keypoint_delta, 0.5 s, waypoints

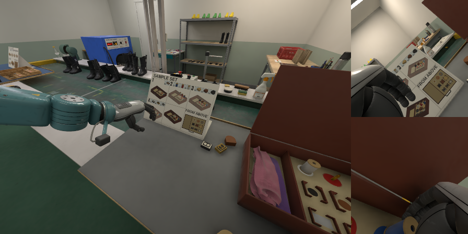R 655 393 174, 14 99 -5, 81 -9 58, 25, tips 15 28 124, 21 66 125, 4 69 125. L -108 286 340, 28 91 31, -62 42 -66, 41, tips 15 -19 124, 21 -75 125, 4 -75 125. Base. Head 0 37. Camera 490, 0 60 80, 100 0 0

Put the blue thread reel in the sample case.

R500513500512499509487502492t501515496i500491498m500495498 L500500500497502497503498503t500499500i500501500m500500500 B500500500 E500500
